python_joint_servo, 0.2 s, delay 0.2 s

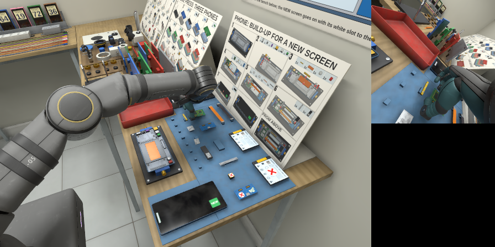R joints 135 -72 130 47 87 72 -89, 553 340 16, 0 0 -100, 6 100 0, 26, tips 13 12 91, 13 66 92, 5 36 62. Torso joints 475. Base. Camera 336 -221 508, 26 70 -66, 92 -39 -5
arm.servo_j([2.365, -1.251, 2.268, 0.826, 1.512, 1.249, -1.547])
arm.gripper.move(0.026)
arm.move_thumb(0.013, 0.012, 0.091)
arm.move_index(0.013, 0.066, 0.092)
arm.move_middle(0.005, 0.036, 0.062)
torso.move(0.475)
base.move(0.000, 0.000, 0.000)

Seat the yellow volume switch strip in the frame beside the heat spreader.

arm.servo_j([2.348, -1.244, 2.269, 0.854, 1.515, 1.240, -1.559])
arm.gripper.move(0.027)
